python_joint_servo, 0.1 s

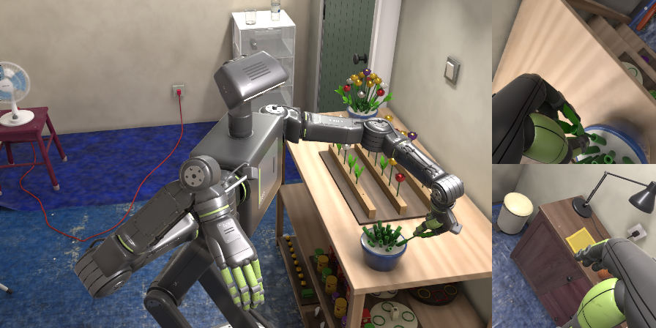R joints 92 113 -33 129 -82 112 -132, 201 -461 433, -1 0 -100, 82 -57 0, 96, tips 15 -12 123, 21 106 124, 4 106 125, -13 107 122, -28 104 102. L joints 85 19 -91 64 73 -105 68, 527 163 151, -60 8 -79, -70 -54 48, 6, tips 16 -32 124, 15 -62 125, 6 -44 67, -10 -42 60, -21 -40 54. Torso joints 451. Base. Camera 478 -1122 1149, -31 79 -53, 93 36 -2
right.servo_j([1.603, 1.973, -0.576, 2.252, -1.427, 1.958, -2.311])
right.gripper.move(0.096)
right.move_thumb(0.015, -0.012, 0.123)
right.move_index(0.021, 0.106, 0.124)
right.move_middle(0.004, 0.106, 0.125)
right.move_ring(-0.013, 0.107, 0.122)
right.move_little(-0.028, 0.104, 0.102)
left.servo_j([1.486, 0.327, -1.581, 1.126, 1.280, -1.827, 1.191])
left.gripper.move(0.006)
left.move_thumb(0.016, -0.032, 0.124)
left.move_index(0.015, -0.062, 0.125)
left.move_middle(0.006, -0.044, 0.067)
left.move_ring(-0.010, -0.042, 0.060)
left.move_little(-0.021, -0.040, 0.054)
torso.move(0.451)
base.move(0.000, 0.000, 0.000)

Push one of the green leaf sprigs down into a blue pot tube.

left.servo_j([1.481, 0.331, -1.582, 1.133, 1.281, -1.826, 1.196])
left.gripper.move(0.000)
left.move_thumb(0.016, -0.038, 0.122)
left.move_index(0.017, -0.055, 0.123)
left.move_middle(0.006, -0.044, 0.066)
left.move_ring(-0.010, -0.042, 0.058)
left.move_little(-0.021, -0.041, 0.053)
